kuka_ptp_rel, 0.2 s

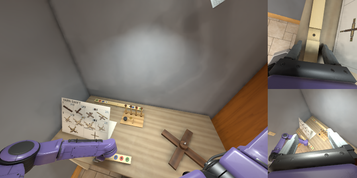R joints -20 123 -84 81 75 130 -22, 343 -275 1607, 67 42 -61, 43 -89 -15, 94. L joints 78 21 57 105 19 109 126, 400 152 819, 25 50 -83, 89 -45 0, 66. Torso joints 837. Base. Camera 132 -27 1565, 74 -24 -63, -31 -95 0

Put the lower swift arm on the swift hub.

L: PTP_REL {A1 0.02, A2 -0.04, A3 -0.01, A4 -0.09, A5 0.08, A6 0.06, A7 -0.07}
L: GRIP(25.7)
